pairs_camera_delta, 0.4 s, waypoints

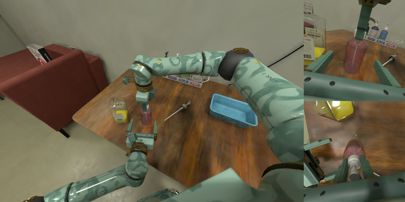R -32 26 545, 0 67 74, 16 -73 66, 30. L -40 107 541, 8 -65 76, 100 7 -4, 104. Base. Head -20 48. Camera 555, 0 -67 -74

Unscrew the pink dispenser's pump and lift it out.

R: position x=+0 y=+0 z=+0 grip=-6 | L: position x=+0 y=-2 z=+2 rotation rx=-0.1 ry=+0.1 rz=+0.1 | base forward=+0 left=+0 turn_left=+0.0 | head pan=+0.2 tilt=+0.0
